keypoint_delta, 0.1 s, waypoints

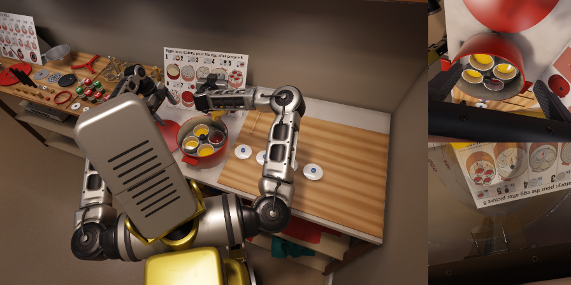R -57 673 803, 24 32 91, -97 0 26, 22. L -284 765 719, 36 93 -11, 31 0 95, 110. Base. Camera 964, -9 81 58, 99 12 0

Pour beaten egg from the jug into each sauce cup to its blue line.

R497498489480487510522487499 L500501500500499500500499500 B500500500
